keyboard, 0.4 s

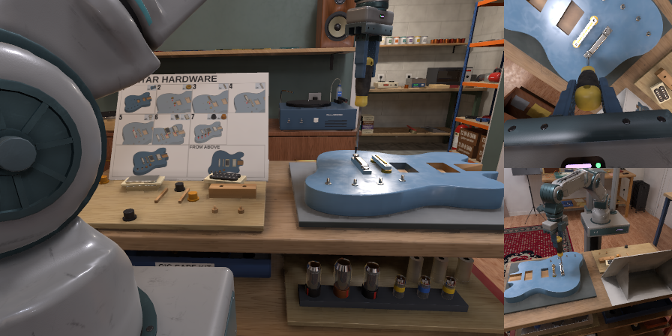R 247 10 686, 0 100 0, -75 0 -66, 31. Camera 1134, -1 31 95, 100 2 0

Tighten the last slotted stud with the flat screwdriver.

> d2 w3 q50 x9
